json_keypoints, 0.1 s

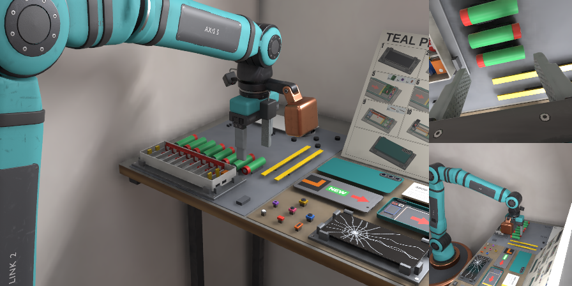R 627 -344 855, 0 0 -100, 82 -58 0, 76. Camera -405 -367 1337, 90 10 -41, 10 -100 -2
{"arm": {"points": [626.9, -343.3, 975.1, 587.4, -315.7, 855.1, 665.9, -371.4, 855.1]}}

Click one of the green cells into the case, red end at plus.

{"arm": {"points": [626.0, -343.2, 965.7, 586.4, -315.6, 845.7, 664.9, -371.4, 845.6]}}
